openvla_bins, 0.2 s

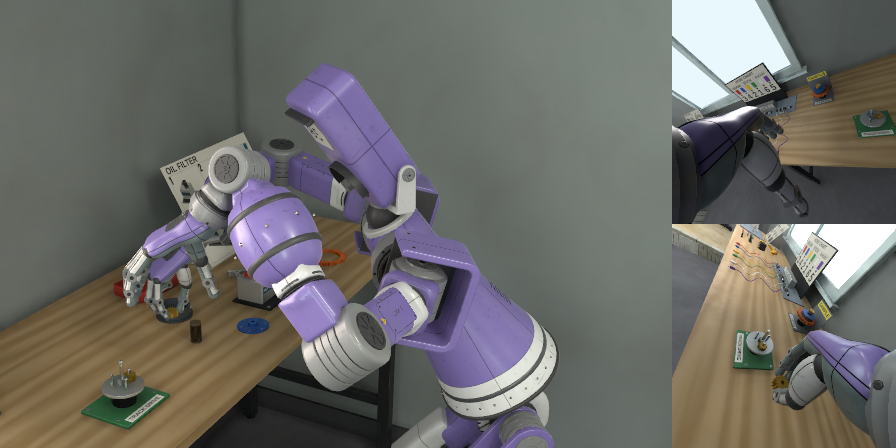R -338 175 1713, 0 93 36, -84 20 -51, 17, tips 15 30 124, 24 62 125, 6 62 125, -10 42 56. L -245 103 1260, -1 93 36, 100 -1 6, 96, tips 15 12 123, 21 -106 124, 4 -106 125, -13 -107 122. Base. Camera 933, 1 -93 -36

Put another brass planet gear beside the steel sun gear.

112 140 96 129 115 123 6 128 128 128 128 128 128 128 128 128 128 128 128 128 128 128 128 128 128 255 128 128 128 128 128 128 128 128 128 128 128 128 128 128 128
